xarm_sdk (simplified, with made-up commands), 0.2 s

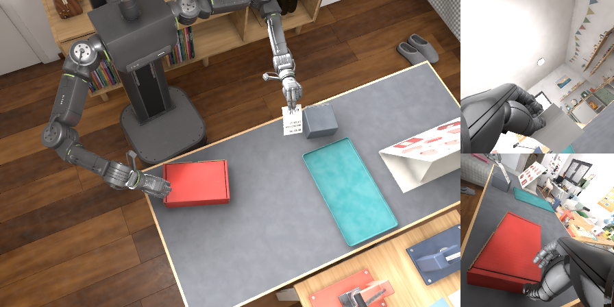R 590 -203 141, -12 13 -98, 73 68 0, 35, tips 12 16 104, 18 64 105, 3 63 105, -10 64 102, -23 66 92. L 587 365 170, 82 -33 -47, -44 18 -88, 0, tips 13 -35 104, 20 -45 105, 5 -44 105, -9 -35 47, -18 -35 43. Base. Camera 1031 -222 1440, -30 21 -93, 53 85 3
right.set_servo_cartesian([590.1, -203.3, 140.6, 179.7, -10.1, 132.9])
right.set_gripper_position(374)
right.move_thumb(12.3, 15.6, 104.3)
right.move_index(17.5, 63.7, 105.0)
right.move_middle(3.1, 63.5, 105.2)
right.move_ring(-10.2, 64.1, 102.2)
right.move_little(-23.2, 65.9, 92.2)
left.set_servo_cartesian([587.3, 364.7, 170.3, -118.1, -0.1, -112.1])
left.set_gripper_position(0)
left.move_thumb(12.7, -35.4, 103.6)
left.move_index(19.9, -45.1, 104.7)
left.move_middle(5.0, -44.2, 104.6)
left.move_ring(-8.8, -35.2, 47.1)
left.move_little(-18.3, -35.0, 43.1)
base.move(0.0, 0.0, 0.0)

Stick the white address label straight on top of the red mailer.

right.set_servo_cartesian([590.1, -203.4, 140.5, 179.7, -10.1, 132.9])
right.move_thumb(12.3, 15.8, 104.3)
right.move_ring(-10.2, 64.2, 102.2)
right.move_little(-23.1, 66.1, 92.1)
left.set_servo_cartesian([589.4, 300.3, 171.0, -118.2, -0.2, -113.2])
left.set_gripper_position(4)
left.move_thumb(13.1, -42.1, 101.1)
left.move_index(19.3, -41.5, 103.2)
left.move_middle(4.7, -41.0, 103.4)
left.move_ring(-9.0, -35.4, 46.8)
left.move_little(-17.7, -34.2, 43.7)
base.move(0.0, -0.1, 0.0)
